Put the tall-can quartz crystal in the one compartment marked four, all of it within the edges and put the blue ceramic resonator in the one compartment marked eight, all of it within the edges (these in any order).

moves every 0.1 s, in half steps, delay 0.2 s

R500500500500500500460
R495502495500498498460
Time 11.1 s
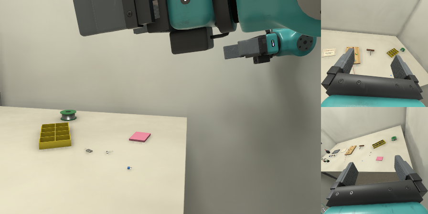C514 R551506440402516486488516598094 L487495324409517538538496593094

R487506489499496494460
R475512479498492490500
R464516469497486486500
R449522456495484481500
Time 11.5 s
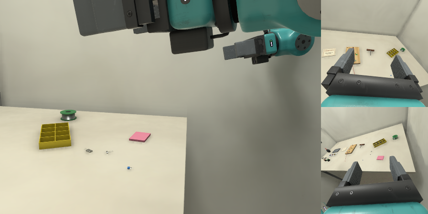C514 R549507438403519483487518598067 L487495323409517538538496593094

R438528445496482474500
R430532438499482469500
R428532439501484469500
R426532437503488470500
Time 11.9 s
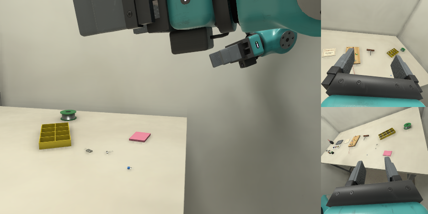C514 R537513428411534470478523595049 L487495324409517538538496593094

R428532437507492470500
R428532437510496471500
R427532435510498473500
R430530438511502477500
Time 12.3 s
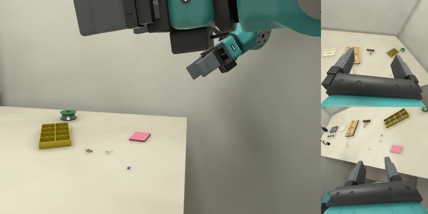C514 R520520414424555465476526594049 L487495324409517538538496593094

R428530437515504478500
R440528446514506480500
R458522461509506488500
R465518471508508492500
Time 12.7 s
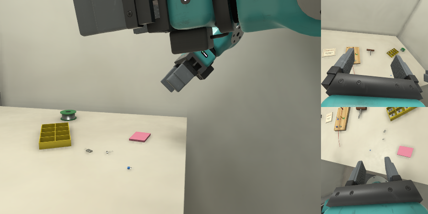C514 R504527399435570472481521596049 L487495323409517538538496593094

R465516473508508492500
R461524466512510491500
R451540458516514488500
R446554453517518486500
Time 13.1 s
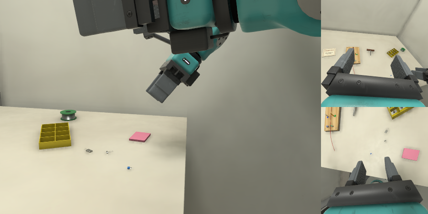C514 R496532392439577481489515598049 L487495324409517538538496593094

R452562460517518486500
R465562471514514489500
R479558482508510490500
R489550490504506493500
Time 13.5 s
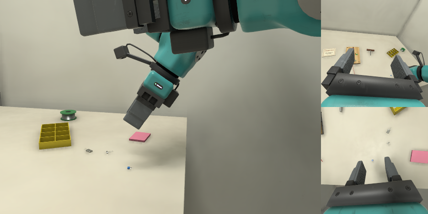C514 R485544383446584498502504600049 L487495324409517538538496593094

R495540495503504495500
R497530497
R498514500
R500506500
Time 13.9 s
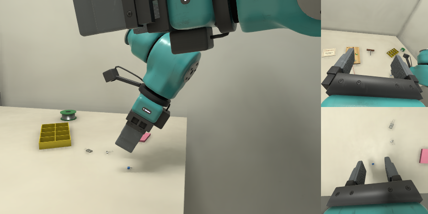C514 R483555381451587503506500600049 L487495323409517538538496593094

hold
hold
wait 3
R497506497500498500471
R494512493500494500500
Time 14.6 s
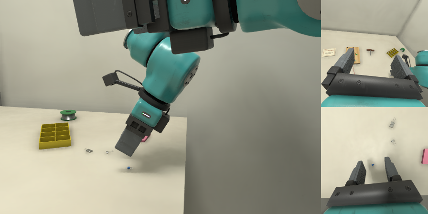C514 R483556381451587503506500600049 L487495323409517538538496593094

R493520489500490500500
R493526487500488500500
R493528489500490500500
R496526493500492500500
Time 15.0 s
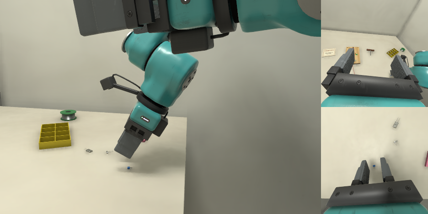C514 R482559379451587501502500600026 L487495324409517538538496593094

R497522497
R500518500
R500512500
R500506500
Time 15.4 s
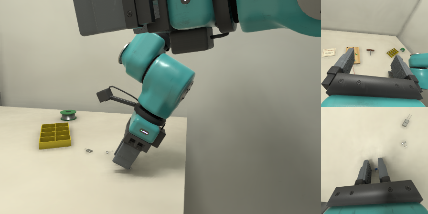C514 R481564378451587498496500600020 L487495324409517538538496593094

hold
hold
R498504500500500500479
hold
hold
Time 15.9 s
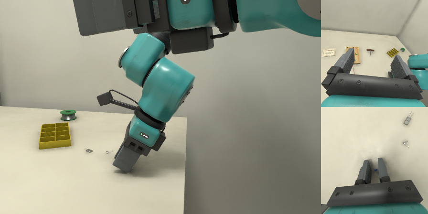C514 R481566378451587498496500600020 L487495323409517538538496593094

hold
R499504502 L500500500
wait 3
R500494500
R499484502
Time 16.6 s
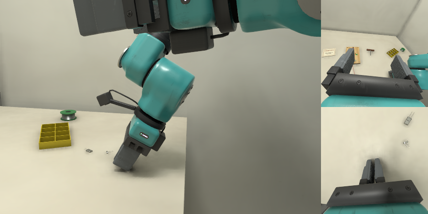C514 R481566378451587498496500600007 L487495323409517538538496593094

R491464506500502500500
R483454514500506500500
R472456529500516500500
R459464543500526500500
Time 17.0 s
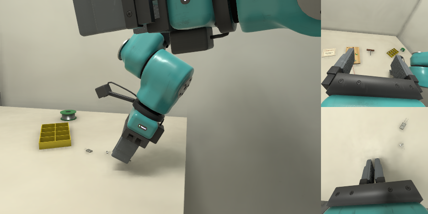C514 R480560379451587499497500600007 L487495323409517538538496593094

R453476546500532502500
R455484545502534501500
R455490545502536501500
R455494545503536503500
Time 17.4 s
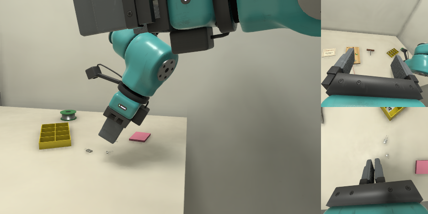C514 R471553388451587509518500598007 L487495323409517538538496593094

R455496545503534503500
R457498545502534501500
R457500545500536502500
R457500545501536504500
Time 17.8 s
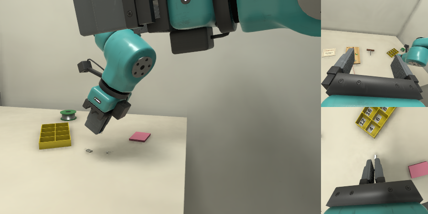C514 R461552398455586523543499590007 L487495323409517538538496593094

R455500545503536503500
R457500543502536501500
R459500544502536501500
R459500544502534501500
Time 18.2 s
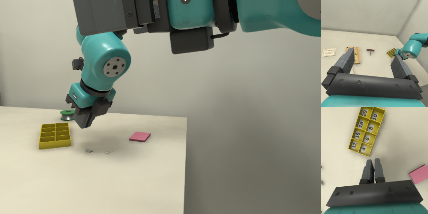C514 R452552408461585535566499575007 L487495323409517538538496593094

R459502543502534501500
R458502541503534503500
R460504540503530503500
R462506538500528502500
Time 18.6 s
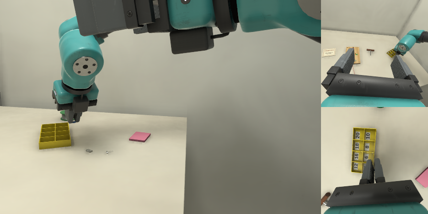C514 R442552418472585545584499554007 L487495323409517538538496593094

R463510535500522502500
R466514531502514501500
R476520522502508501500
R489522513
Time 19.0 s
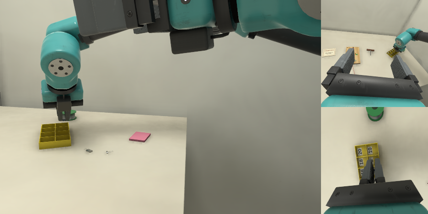C514 R434554426480584551593500537007 L487495323409517538538496593094

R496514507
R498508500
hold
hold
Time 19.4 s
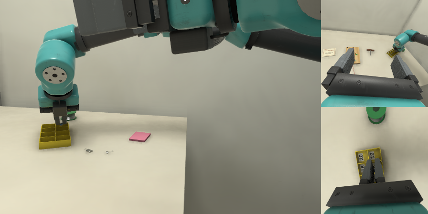C514 R432558429481583552594500535007 L487495323409517538538496593094

R500500500
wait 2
R502504500
R502510500
R502516501
R502522500
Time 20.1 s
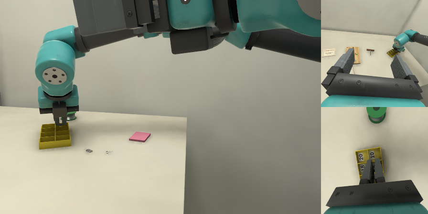C514 R432558428481583552594500535007 L487495323409517538538496593094

R502522500
R500518500
R500512500
R500508500
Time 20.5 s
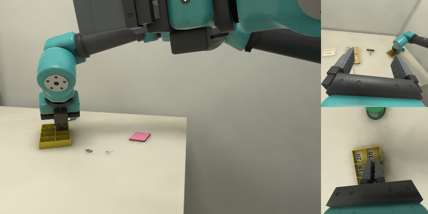C514 R432563428481583552594500535007 L487495323409517538538496593094

R500504500
hold
hold
R500500500498500500510
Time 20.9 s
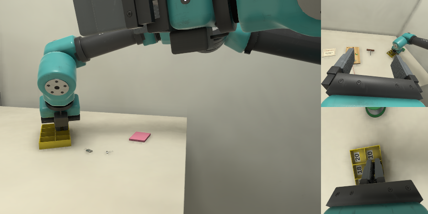C514 R432564429481583552594500535007 L487495323409517538538496593094

R500500500498500500505
hold
hold
hold
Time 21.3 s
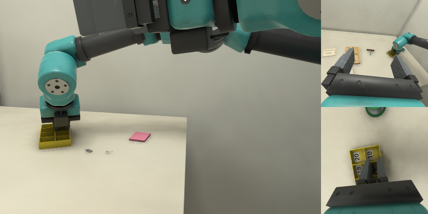C514 R432564429481584551594500535012 L487495323409517538538496593094

hold
R500492500
R500480500
R500464500
R503452495500498500500
R514448482500488498500
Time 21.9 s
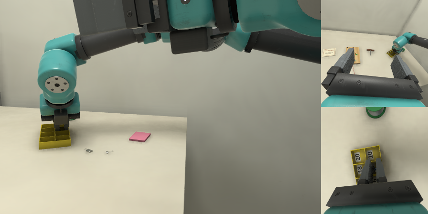C514 R432562429481584551594500535012 L487495323409517538538496593094

R528456469500476498538
R538468460500468498500
R541482454498466499500
R542494451498466499500
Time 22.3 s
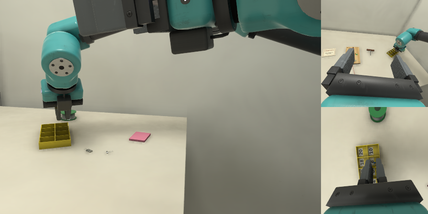C514 R435552425476584549590500544013 L487495323409517538538496593094

R542500451498466499500
R542504451498466499500
R542504451498468499500
R539508456498470499500
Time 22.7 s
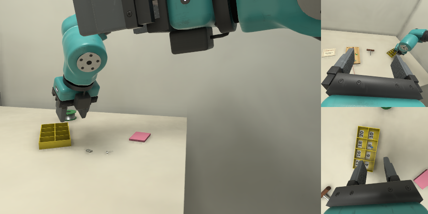C514 R444550414465585540575500566049 L487495323409517538538496593094

R534510461498472499500
R527516467500478498500
R524518472500484498500
R516522482498490499500
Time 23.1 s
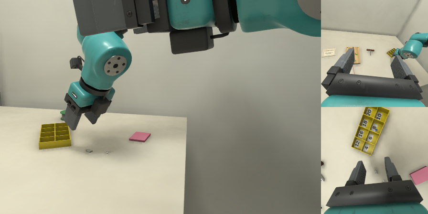C514 R453552404457585530558500582050 L487495323409517538538496593094

R510522491
R503516497
R500506498500500500500
R500502500
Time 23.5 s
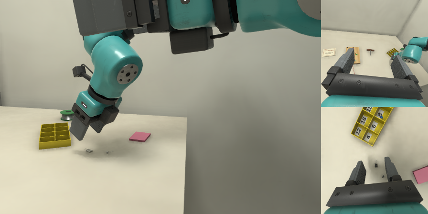C514 R457556400456586526551500586050 L487495323409517538538496593094

hold
hold
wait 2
R498504500500502500473
R496510501500506500500
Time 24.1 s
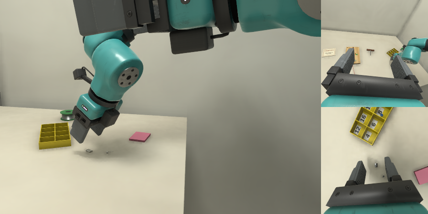C514 R457557400456586526551500586050 L487495323409517538538496593094

R497518503500510500500
R497522503500512500500
R497522503502512500500
R497520503502512500500
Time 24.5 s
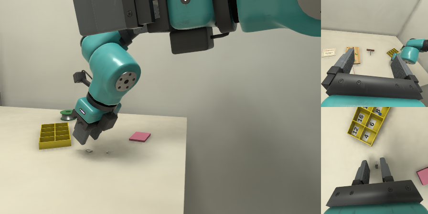C514 R456560400457586528555500583025 L487495323409517538538496593094

R499520502
R500518500
R500512500
R500508500
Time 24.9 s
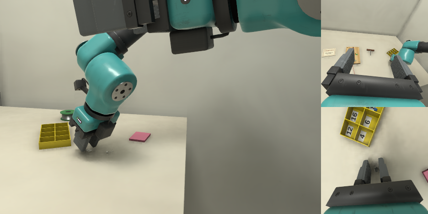C514 R456564401459586532561500579023 L487495323409517538538496593094

hold
R500504500
hold
hold
R500504500500500500477
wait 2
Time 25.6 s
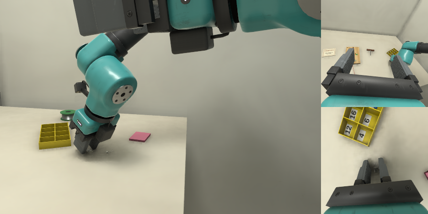C514 R456566401459586531561500579022 L487495323409517538538496593094

hold
hold
hold
hold
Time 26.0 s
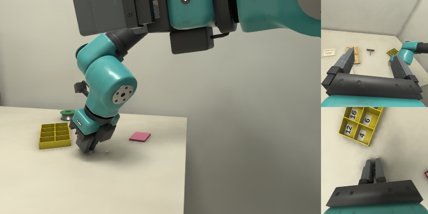C514 R456566401459586531561500579009 L487495323409517538538496593094

hold
R500496502
R500484502
R498466500500504500500
R495454503500508500500
R487456507500516502500
R480462513500526502500
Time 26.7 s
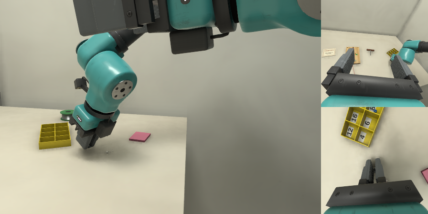C514 R456562401459586532562500579009 L487495323409517538538496593094

R472470519502532500500
R464480523502532500500
R462492523502532501500
R462498523502532501500
